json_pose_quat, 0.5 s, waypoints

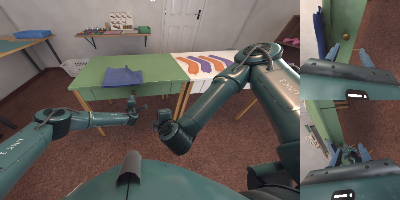R 385 -98 175, 79 -1 -61, -61 0 -79, 50. L 643 34 58, 96 -1 -29, -29 1 -96, 61. Base. Head -9 43. Camera 111 -12 552, 72 -11 -68, -15 -99 0
{"right": {"position": [0.385, -0.098, 0.175], "rotation": [0.308, -0.635, 0.635, -0.313], "gripper": 0.050}, "left": {"position": [0.643, 0.034, 0.058], "rotation": [0.421, -0.563, 0.571, -0.423], "gripper": 0.061}, "base": [0.000, 0.000, 0.000], "head": [-0.149, 0.752]}

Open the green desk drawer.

{"right": {"position": [0.385, -0.098, 0.174], "rotation": [0.309, -0.635, 0.635, -0.313]}, "left": {"position": [0.675, 0.025, 0.051], "rotation": [0.429, -0.557, 0.563, -0.434]}}
